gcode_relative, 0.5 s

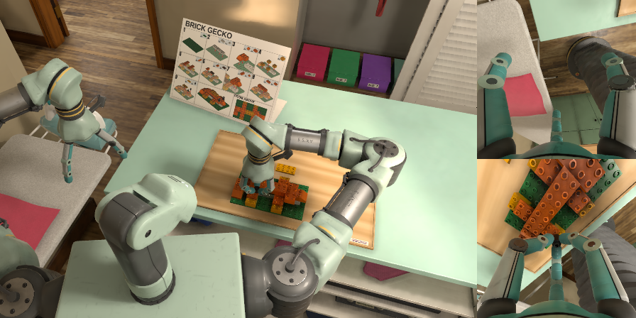R 429 -218 88, 6 -2 -100, -98 18 -6, 11, tips 0 -13 146, 12 7 146, -11 7 146. L 451 218 235, 0 0 -100, 0 -100 0, 142, tips 0 82 147, 71 -41 147, -71 -41 147. Base. Camera -209 -106 970, 65 -6 -76, -7 -100 2

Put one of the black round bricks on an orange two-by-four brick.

T1 G91 G1 X-15.7 Y-72.3 Z0.1 A-0.6 B-1.4 C0.0 S0.0
T2 G91 G1 X-0.2 Y-0.9 Z0.3
